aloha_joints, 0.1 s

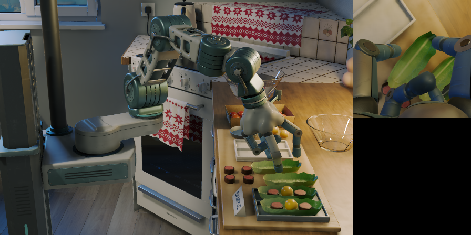R joints -17 90 33 73 -38 60 60, 483 -371 44, 34 -5 -94, -12 -99 0, 59, tips 0 -39 157, 58 0 157, 0 39 158, 23 0 98. Torso joints 526. Base. Camera 14 -1456 566, 19 92 -33, 98 -20 0
[-0.301, 1.568, 0.573, 1.271, -0.663, 1.050, 1.045, 0.37, 0.000, -0.039, 0.157, 0.058, 0.000, 0.157, 0.000, 0.039, 0.158, 0.023, 0.000, 0.098, 0.526, 0.000, 0.000, 0.000]

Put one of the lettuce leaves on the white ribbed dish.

[-0.287, 1.562, 0.588, 1.272, -0.687, 1.046, 1.023, 0.37, 0.000, -0.038, 0.157, 0.058, 0.000, 0.157, 0.000, 0.039, 0.158, 0.023, 0.000, 0.098, 0.526, 0.000, 0.000, 0.000]
